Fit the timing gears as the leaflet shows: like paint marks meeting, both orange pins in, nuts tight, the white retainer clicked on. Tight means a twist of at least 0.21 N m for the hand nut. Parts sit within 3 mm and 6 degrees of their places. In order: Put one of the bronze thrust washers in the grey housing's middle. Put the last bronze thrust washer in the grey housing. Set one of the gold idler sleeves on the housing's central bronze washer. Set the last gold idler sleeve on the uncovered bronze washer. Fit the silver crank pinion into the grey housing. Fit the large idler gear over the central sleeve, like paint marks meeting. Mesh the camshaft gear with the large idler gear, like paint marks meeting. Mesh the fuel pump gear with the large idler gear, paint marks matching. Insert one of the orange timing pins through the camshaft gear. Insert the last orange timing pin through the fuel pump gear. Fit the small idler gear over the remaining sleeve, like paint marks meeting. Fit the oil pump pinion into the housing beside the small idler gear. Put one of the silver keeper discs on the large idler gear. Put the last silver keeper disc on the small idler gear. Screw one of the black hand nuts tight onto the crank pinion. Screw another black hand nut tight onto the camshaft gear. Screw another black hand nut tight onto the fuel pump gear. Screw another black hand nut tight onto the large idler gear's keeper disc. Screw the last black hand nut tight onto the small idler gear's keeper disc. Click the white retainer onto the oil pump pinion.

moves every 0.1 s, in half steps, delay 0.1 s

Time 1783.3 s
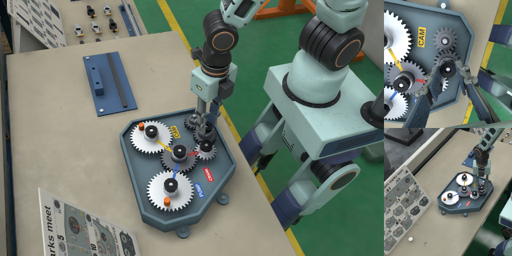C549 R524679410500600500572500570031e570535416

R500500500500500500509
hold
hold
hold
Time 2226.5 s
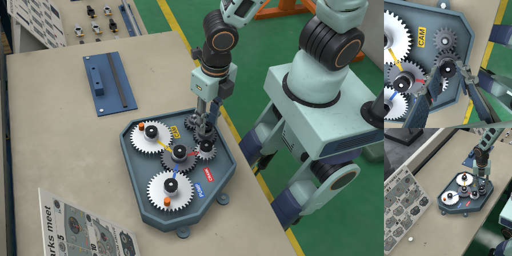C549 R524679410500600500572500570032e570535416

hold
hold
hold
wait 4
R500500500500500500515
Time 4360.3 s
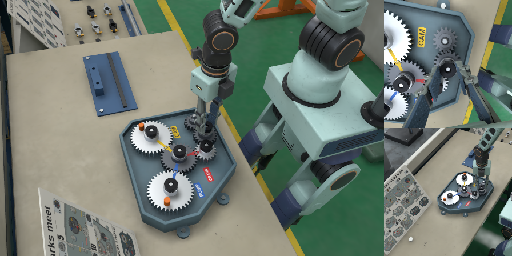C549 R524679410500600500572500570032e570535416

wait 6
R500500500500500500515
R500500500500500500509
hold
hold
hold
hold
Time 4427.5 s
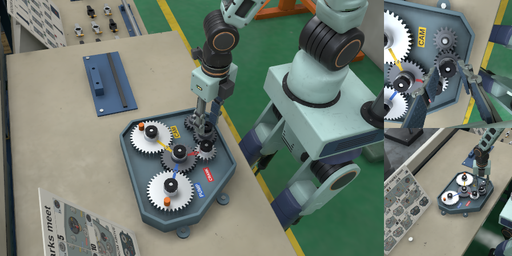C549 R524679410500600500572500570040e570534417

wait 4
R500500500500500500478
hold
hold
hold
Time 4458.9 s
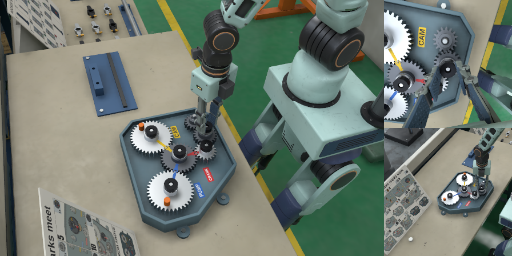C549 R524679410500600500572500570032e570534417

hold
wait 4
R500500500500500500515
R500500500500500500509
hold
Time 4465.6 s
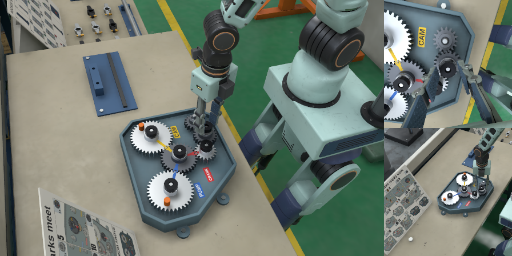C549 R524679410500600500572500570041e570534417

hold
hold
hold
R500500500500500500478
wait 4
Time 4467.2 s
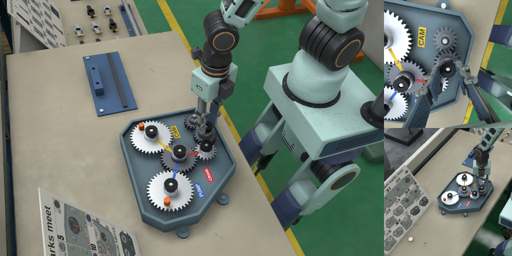C549 R524679410500600500572500570031e570534417

hold
hold
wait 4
R500500500500500500478
hold
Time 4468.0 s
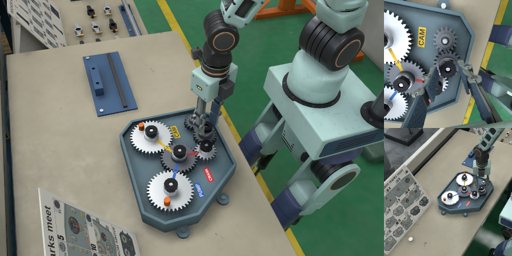C549 R524679410500600500572500570041e570534417

hold
hold
hold
hold
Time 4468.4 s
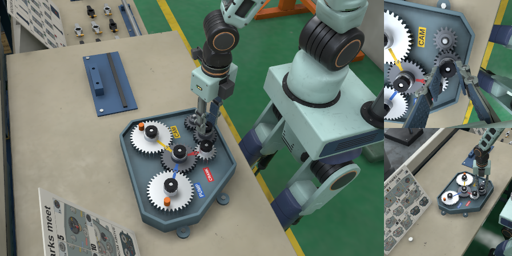C549 R524679410500600500572500570032e570534417

hold
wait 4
R500500500500500500515
R500500500500500500509
hold
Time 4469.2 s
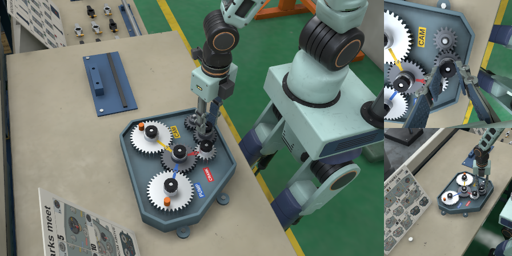C549 R524679410500600500572500570034e570534417

hold
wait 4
R500500500500500500478
hold
hold
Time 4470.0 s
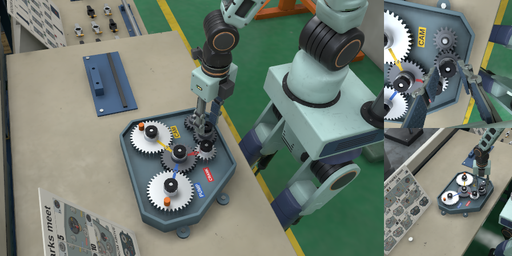C549 R524679410500600500572500570038e570534417

hold
hold
hold
hold
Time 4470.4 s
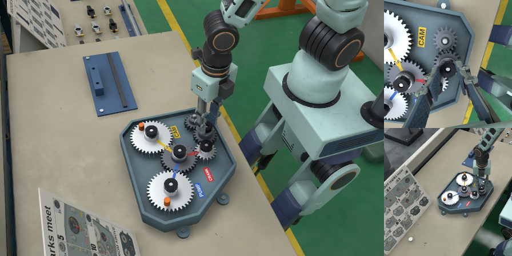C549 R524679410500600500572500570031e570534417

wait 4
R500500500500500500515
R500500500500500500509
hold
hold
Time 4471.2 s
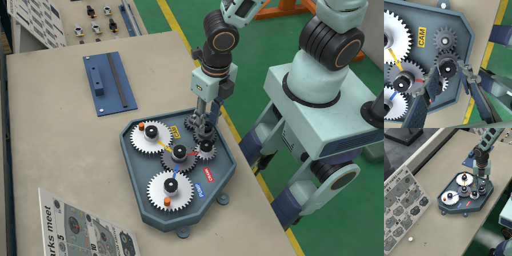C549 R524679410500600500572500570041e570534417

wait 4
R500500500500500500478
hold
hold
hold
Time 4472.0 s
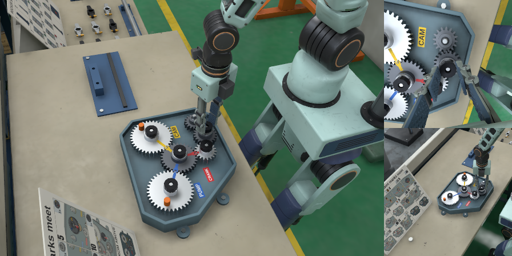C549 R524679410500600500572500570032e570534417

hold
hold
hold
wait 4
R500500500500500500514
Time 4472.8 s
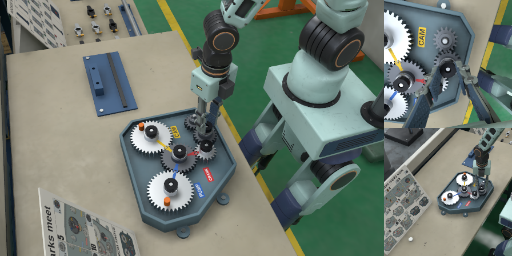C549 R524679410500600500572500570031e570534417

R500500500500500500509
hold
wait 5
R500500500500500500478
hold
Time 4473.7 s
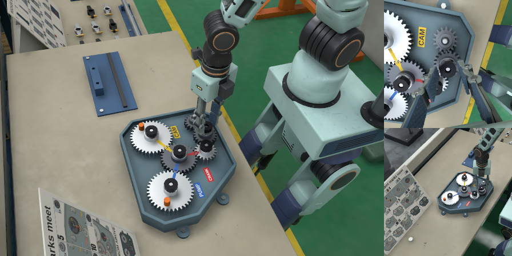C549 R524679410500600500572500570041e570534417

hold
hold
hold
hold
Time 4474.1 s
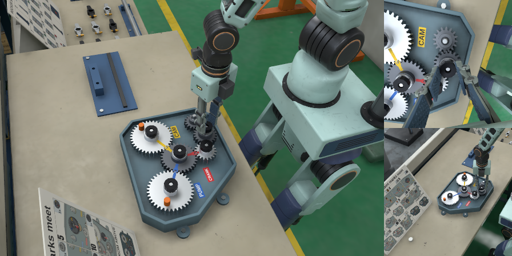C549 R524679410500600500572500570032e570534417

hold
hold
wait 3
R500500500500500500514
R500500500500500500509
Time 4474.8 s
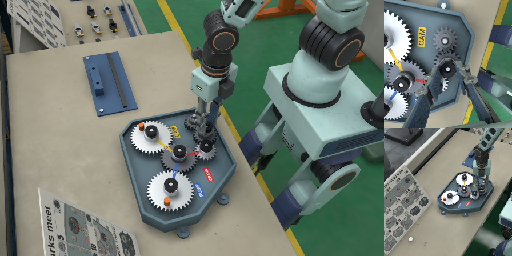C549 R524679410500600500572500570031e570534417

hold
hold
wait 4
R500500500500500500478
hold
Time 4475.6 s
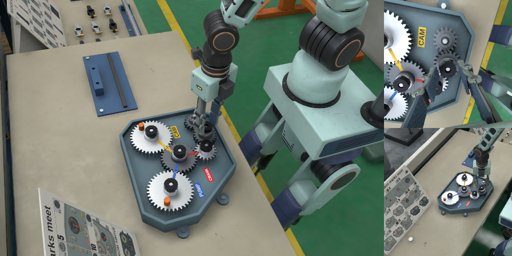C549 R524679410500600500572500570040e570534417

hold
hold
hold
hold
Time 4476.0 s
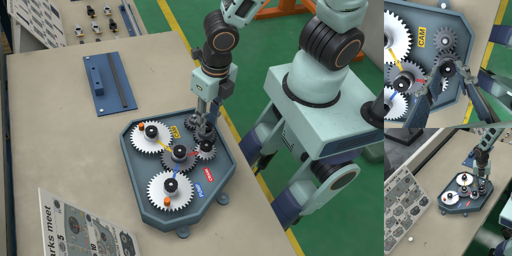C549 R524679410500600500572500570031e570534417

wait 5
R500500500500500500515
R500500500500500500509
hold
hold
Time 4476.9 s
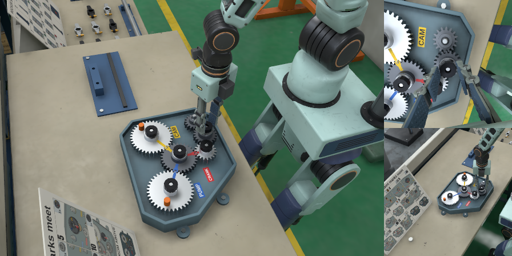C549 R524679410500600500572500570040e570534417

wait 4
R500500500500500500478
hold
hold
hold
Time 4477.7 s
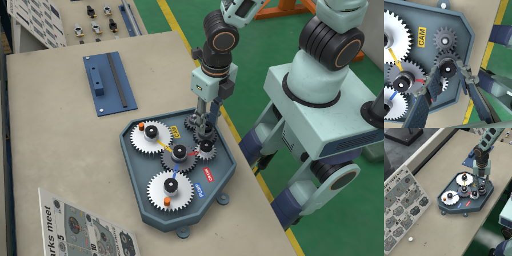C549 R524679410500600500572500570032e570534417

hold
hold
hold
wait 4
R500500500500500500515
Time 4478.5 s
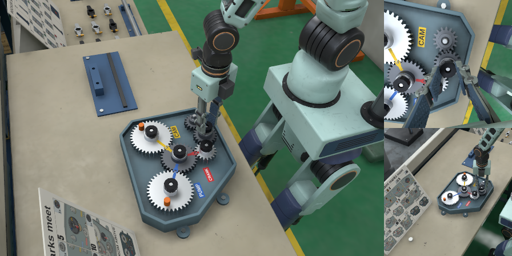C549 R524679410500600500572500570031e570534417

R500500500500500500509
hold
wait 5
R500500500500500500478
hold
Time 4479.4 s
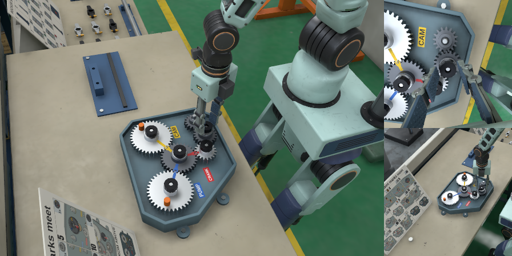C549 R524679410500600500572500570041e570534417

hold
hold
hold
hold
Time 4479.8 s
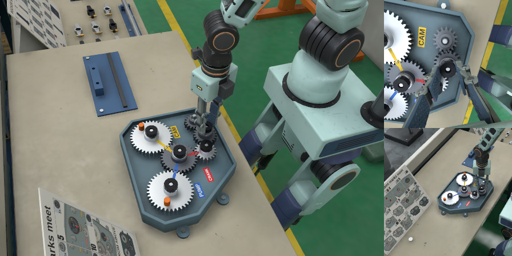C549 R524679410500600500572500570032e570534417

hold
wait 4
R500500500500500500514
R500500500500500500509
hold
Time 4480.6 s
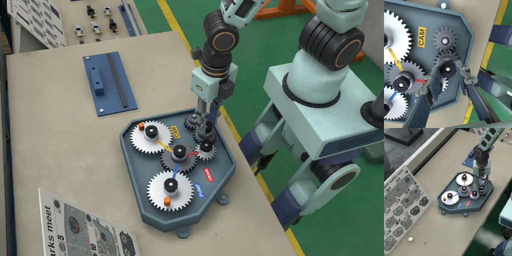C549 R524679410500600500572500570033e570534417

hold
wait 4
R500500500500500500478
hold
hold
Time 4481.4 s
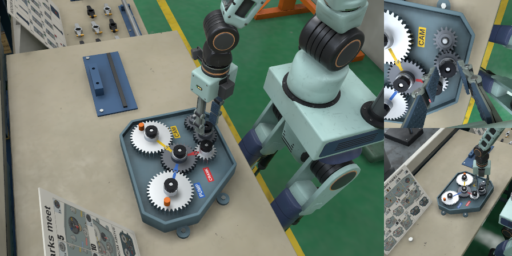C549 R524679410500600500572500570039e570534417

hold
hold
hold
hold
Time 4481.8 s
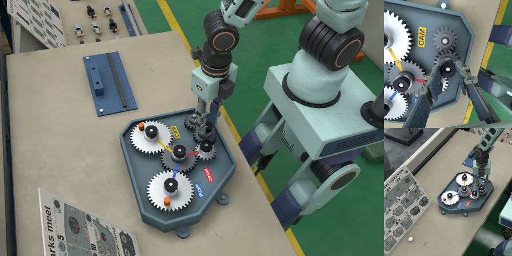C549 R524679410500600500572500570031e570534417

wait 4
R500500500500500500515
R500500500500500500509
hold
hold
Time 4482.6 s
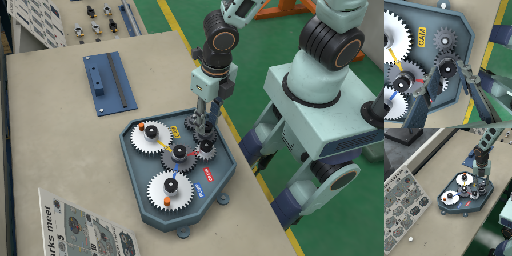C549 R524679410500600500572500570041e570534417

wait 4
R500500500500500500478
hold
hold
hold
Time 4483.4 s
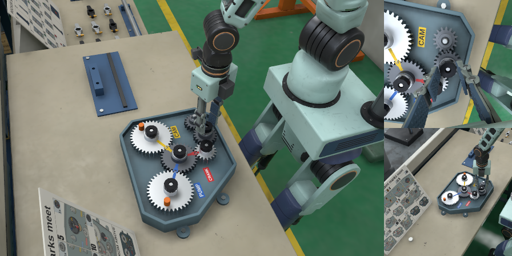C549 R524679410500600500572500570033e570534417

hold
hold
hold
hold
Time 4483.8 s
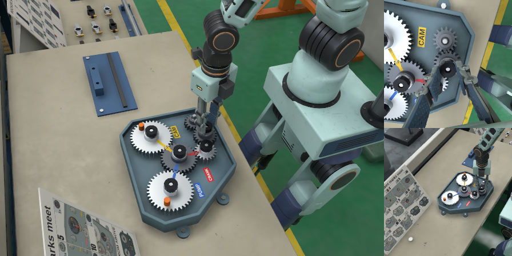C549 R524679410500600500572500570031e570534417

hold
hold
hold
R500500500500500500514
R500500500500500500509
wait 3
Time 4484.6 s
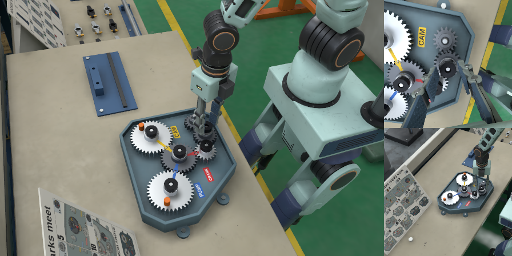C549 R524679410500600500572500570040e570534417

hold
hold
hold
R500500500500500500478
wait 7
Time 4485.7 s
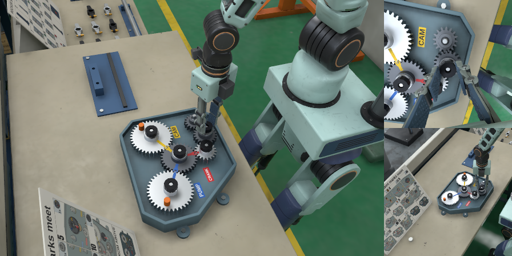C549 R524679410500600500572500570032e570534417

hold
hold
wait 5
R500500500500500500514
R500500500500500500509
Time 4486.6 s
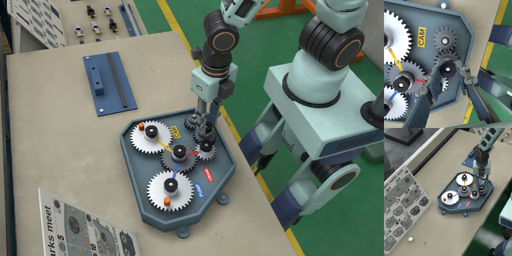C549 R524679410500600500572500570031e570534417

hold
hold
hold
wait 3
R500500500500500500478
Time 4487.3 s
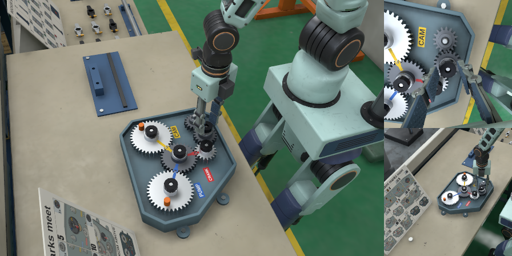C549 R524679410500600500572500570041e570534417

hold
hold
hold
hold
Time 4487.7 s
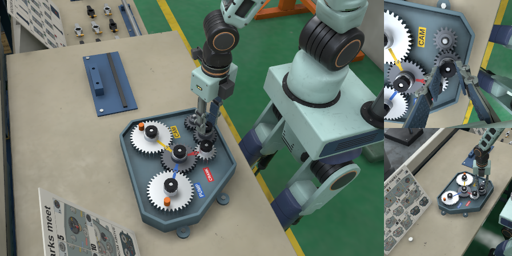C549 R524679410500600500572500570032e570534417

hold
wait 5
R500500500500500500514
R500500500500500500509
hold
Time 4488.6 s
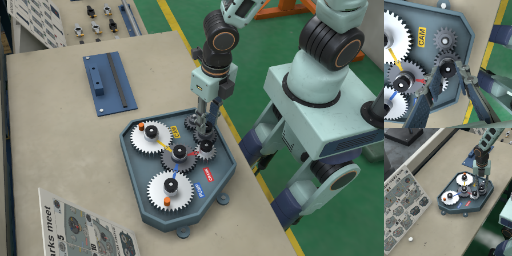C549 R524679410500600500572500570032e570534417

hold
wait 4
R500500500500500500478
hold
hold
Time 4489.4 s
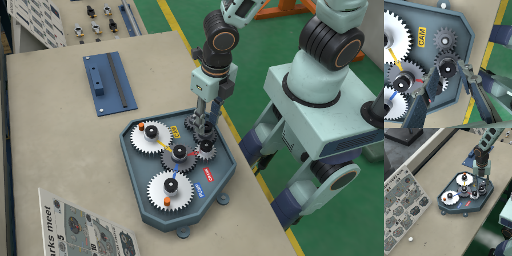C549 R524679410500600500572500570040e570534417

hold
hold
hold
hold
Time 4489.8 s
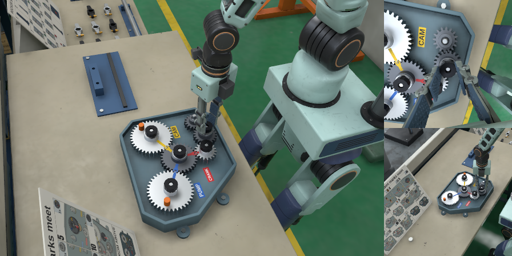C549 R524679410500600500572500570032e570534417

hold
hold
hold
hold
R500500500500500500514
R500500500500500500509
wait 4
